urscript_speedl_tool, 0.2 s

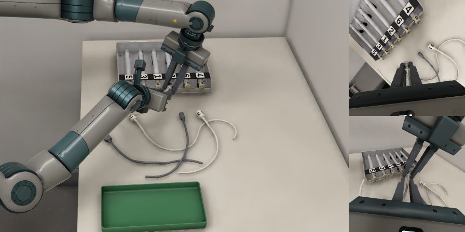R 19 1000 1280, 40 53 75, 89 0 -46, 17. L 37 994 1308, -26 96 6, 85 26 -45, 18. Camera 1102, 3 65 76, 100 -5 0

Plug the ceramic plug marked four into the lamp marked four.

speedl(in_tool([0.006, 0.009, 0.008, 0.00, 0.00, 0.00]), a=5) # right
rq_move(221) # right
speedl(in_tool([0.000, 0.000, 0.000, 0.00, 0.00, 0.00]), a=5) # left
rq_move(255) # left
